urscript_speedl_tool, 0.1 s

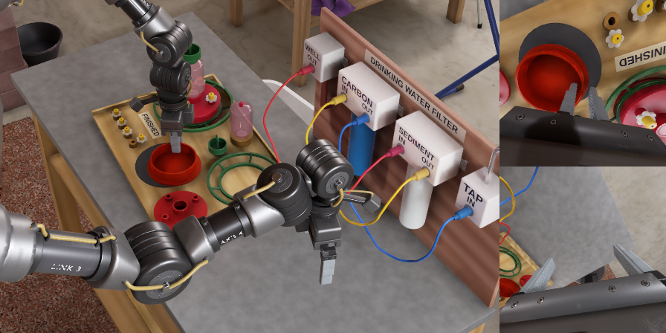R 119 1150 953, 0 100 0, 18 0 -98, 110. L -175 1347 1450, 0 100 1, 7 -1 100, 23. Camera 1388, 0 70 71, 100 0 0

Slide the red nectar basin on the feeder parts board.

speedl(in_tool([0.000, 0.000, 0.000, 0.00, 0.00, 0.00]), a=5) # right
rq_move(0) # right
speedl(in_tool([0.000, 0.000, 0.000, 0.00, 0.00, 0.00]), a=5) # left
rq_move(255) # left
